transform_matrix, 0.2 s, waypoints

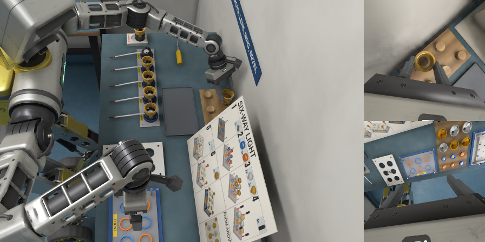R 301 -390 311, 0 0 -100, 0 -100 0, 110. L 658 114 58, 32 -41 -85, -80 -60 -1, 47. Base. Camera 318 -680 1081, 12 55 -83, 99 -11 7
right matrix: 1.000 0.000 0.000 0.301 0.000 -1.000 0.000 -0.390 0.000 0.000 -1.000 0.311; gripper: 0.110
left matrix: 0.508 -0.801 0.318 0.658 -0.685 -0.599 -0.414 0.114 0.522 -0.007 -0.853 0.058; gripper: 0.047
base: 0.000 0.000 0.000

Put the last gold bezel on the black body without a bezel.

right matrix: 1.000 0.000 0.000 0.301 0.000 -1.000 0.000 -0.390 0.000 0.000 -1.000 0.310
left matrix: 0.508 -0.801 0.317 0.572 -0.680 -0.599 -0.422 0.190 0.528 -0.002 -0.849 0.096; gripper: 0.043
base: -0.001 0.000 0.000
